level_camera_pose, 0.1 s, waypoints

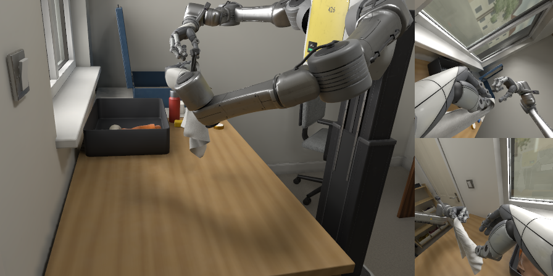R -53 158 1203, 38 70 -61, -85 0 -53, 34, tips 14 25 134, 26 75 136, 7 75 136, -11 43 71. L -43 175 1052, 40 -8 91, 90 -14 -41, 0, tips 18 -46 134, 27 -56 136, 7 -50 133, -11 -47 60. Base. Camera 551, 2 36 93, 100 -5 0
R487540551538570439415500447034t500500500i500500500m500500500r500500500 L489544513540492591590486459000t500500500i500500500m500500500r500500500 B500500500

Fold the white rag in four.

R487540551538570439415500447035 L489544513541491591590486458000t503472487i494517493m499510494
